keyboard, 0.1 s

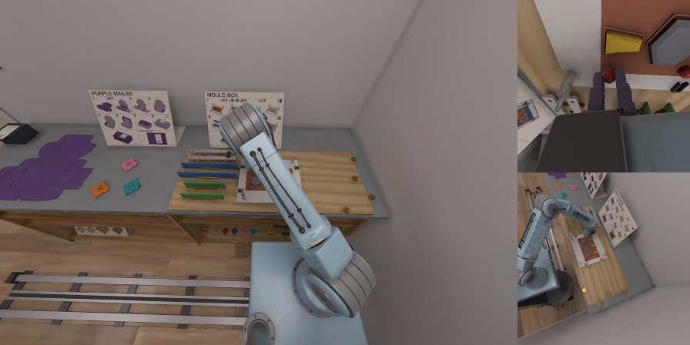R -51 690 556, 1 100 2, 23 2 -97, 15. Base. Head 1 54. Camera 741, 0 80 59, 100 0 0

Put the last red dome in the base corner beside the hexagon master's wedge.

> f2 x5
